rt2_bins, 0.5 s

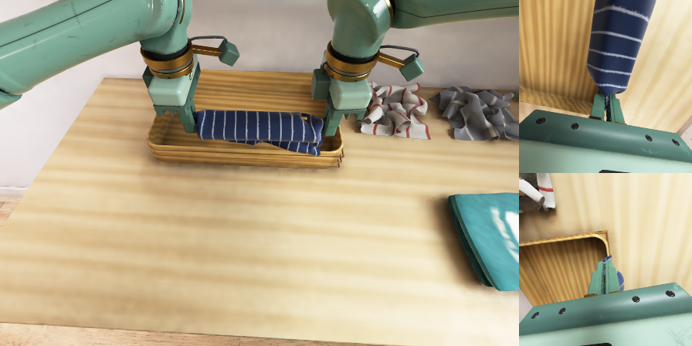R 541 -107 906, 4 -1 -100, -99 -9 -4, 4. L 538 150 905, 5 1 -100, -100 1 -5, 5. Base. Head 3 54. Camera 195 4 1237, 58 3 -81, 5 -100 0

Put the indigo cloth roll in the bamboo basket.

0 128 128 128 128 128 128 244 128 128 128 128 128 128 242 133 136 128 128 128
